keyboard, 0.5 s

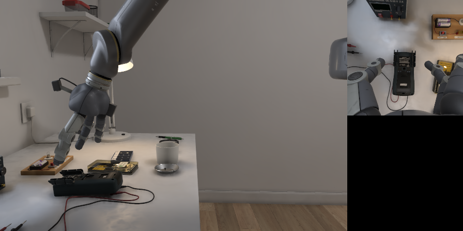R -262 197 760, -41 91 4, 7 -1 100, 103, tips 0 -64 176, 30 122 159, 0 62 178, -30 122 159. Camera 313, 0 15 99, 100 0 0

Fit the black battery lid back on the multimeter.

> d28 r73 s2 i1 j5 thumb 0 -1 0 index 0 0 -1 ring 0 0 -1
